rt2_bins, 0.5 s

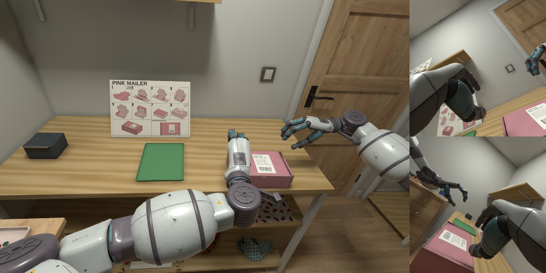R 794 -152 172, 6 67 -74, 5 74 67, 52, tips 22 21 154, 30 93 154, 6 93 154. L 681 112 210, 83 -9 -56, -56 -4 -83, 50, tips 21 -23 154, 30 -93 154, 5 -93 154. Base. Camera 125 288 649, 82 -9 -56, -7 -100 6

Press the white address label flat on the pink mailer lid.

0 122 85 148 128 128 128 147 128 128 128 128 128 128 128 128 128 130 143 135 128 128 128 148 128 128 128 128 128 128 128 128 128 128 128 128
